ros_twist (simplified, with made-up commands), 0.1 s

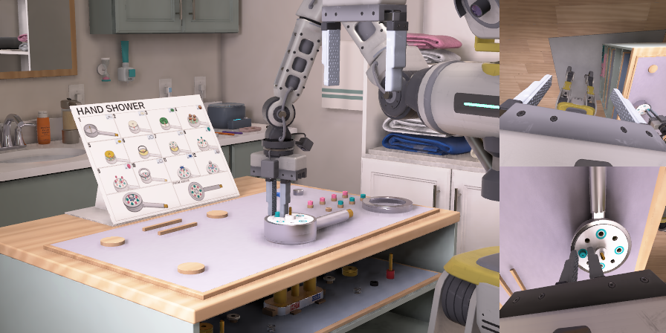R 154 -493 64, 0 0 -100, -40 92 0, 18. L 401 44 378, 0 0 -100, 0 -100 0, 110. Base. Camera 1066 803 442, -54 -83 -18, -84 54 0

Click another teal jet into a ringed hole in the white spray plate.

right_twist: {linear: {x: -0.005, y: -0.008, z: 0.060}, angular: {x: 0.00, y: 0.00, z: 0.00}}
right_gripper: {position: 0.018}
left_twist: {linear: {x: 0.000, y: 0.000, z: 0.000}, angular: {x: 0.00, y: 0.00, z: 0.00}}
left_gripper: {position: 0.110}
cmd_vel: {linear: {x: 0.000, y: 0.000}, angular: {z: 0.00}}
